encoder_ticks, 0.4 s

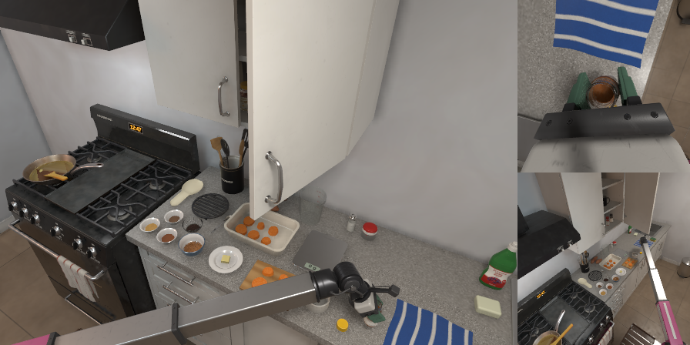R joints 50 102 345 381 -13 -66 -160, 779 -1056 121, 23 -57 -79, -93 -36 0, 43. Camera 63 -1042 1098, 70 41 -58, 50 -86 0
2616,3205,345,381,1905,1302,231,43

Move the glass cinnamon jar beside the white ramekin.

2601,3218,312,348,1909,1291,226,33
